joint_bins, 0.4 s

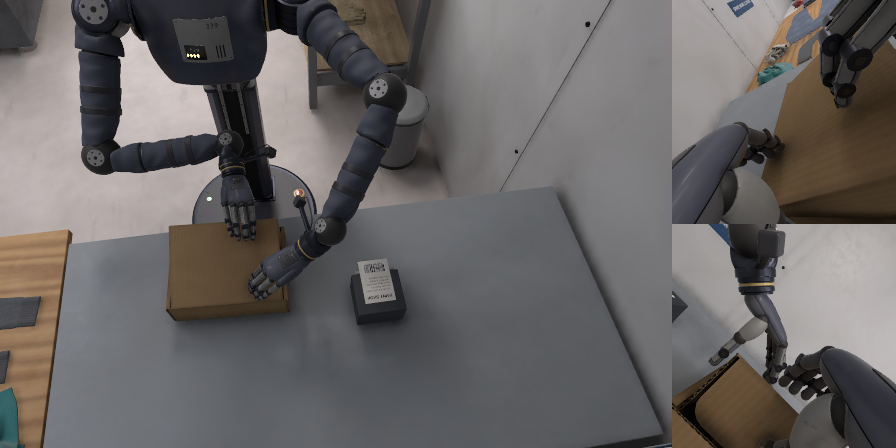R joints 45 13 -90 109 -30 -88 77, 494 67 138, 63 0 -78, 76 21 61, 56, tips 15 12 124, 21 83 125, 4 83 125, -13 83 121, -27 86 109. L joints 88 34 -123 72 -18 29 103, 609 121 99, 1 -22 -98, -42 89 -20, 93, tips 15 7 125, 21 -101 125, 4 -101 125, -13 -102 122, -28 -101 104. Torso joints 798. Base. Camera 1089 205 1196, -49 7 -87, 9 100 3

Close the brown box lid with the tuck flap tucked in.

127 128 135 127 145 132 124 111 128 127 128 128 128 128 128 128 128 128 128 128 128 128 128 127 128 128 128 128 128 127 240 128 128 128 128 128 128 128 128 128 128 128 128 128 128 128 128 128 128 128
